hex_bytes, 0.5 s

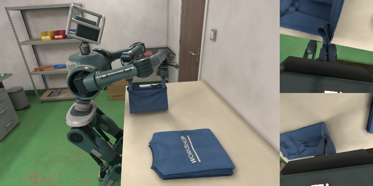R 131 465 1038, 0 100 -1, 4 -1 -100, 6. L -86 466 1026, 2 100 1, 3 1 -100, 5. Base. Camera 1467, -2 44 90, 100 6 0

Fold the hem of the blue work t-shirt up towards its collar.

800800800800800800F0F800800800800800800F15800C05800
